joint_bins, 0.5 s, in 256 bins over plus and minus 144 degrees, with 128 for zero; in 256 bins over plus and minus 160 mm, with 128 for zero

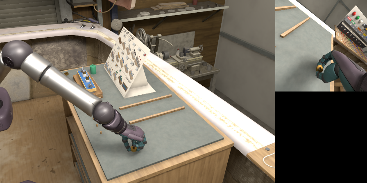R joints 51 56 9 67 29 31 -60, 586 -418 45, 0 0 -100, 99 -15 0, 19, tips 15 29 125, 24 62 126, 6 63 125, -10 40 60, -21 39 54. Torso joints 705. Base. Camera 266 -1140 792, 36 77 -52, 91 -42 0

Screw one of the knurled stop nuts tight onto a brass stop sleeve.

128 122 136 138 127 134 113 10 128 128 128 128 128 128 128 128 128 128 129 126 128 129 126 128 128 128 128
